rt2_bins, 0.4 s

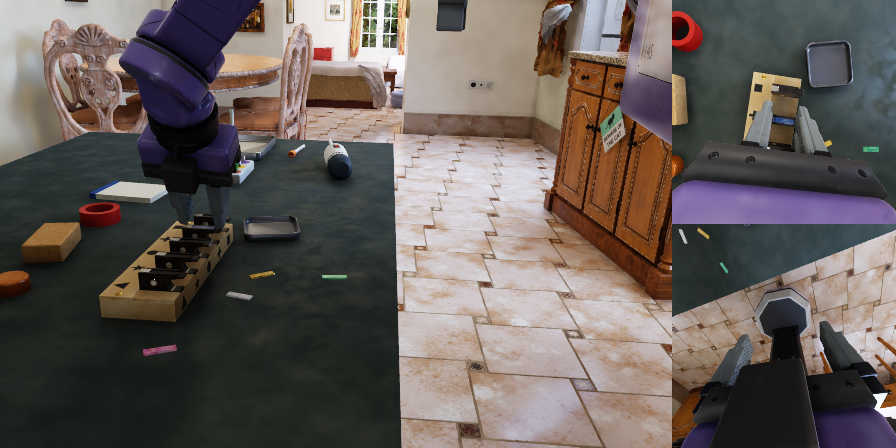R 353 -62 281, 0 0 -100, 0 -100 0, 94. L 620 86 60, 14 -48 -87, -99 -13 -8, 33. Camera 318 694 284, 21 -92 -34, -97 -23 2

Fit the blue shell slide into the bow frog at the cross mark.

0 128 128 128 128 128 128 0 123 129 135 128 128 128 147
